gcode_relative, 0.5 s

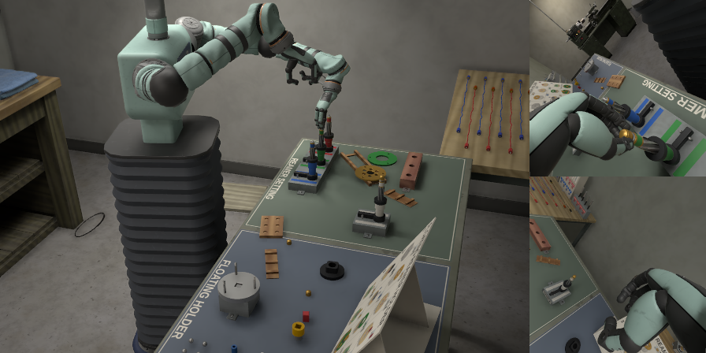R 459 -336 1391, 0 0 -100, 100 0 0, 14, tips 14 21 91, 14 58 92, 5 36 62. L 507 107 1080, -1 0 -100, 36 93 0, 7, tips 13 -29 105, 21 -49 106, 5 -48 104. Base. Camera 508 -1816 1952, -9 87 -49, 100 9 -3

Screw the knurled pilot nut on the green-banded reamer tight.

T1 G91 G1 X-1.7 Y2.6 Z1.2 A-0.1 B-0.1 C0.0 S14.5
T2 G91 G1 X-1.4 Y3.3 Z-0.3 A0.4 B-0.4 C55.9 S17.7
T2 M100 (thumb) 0.0 8.3 1.2
T2 M100 (index) 0.6 -8.0 0.7
T2 M100 (middle) 0.0 -7.5 0.7
M100 (base) 0.1 -0.2 0.0
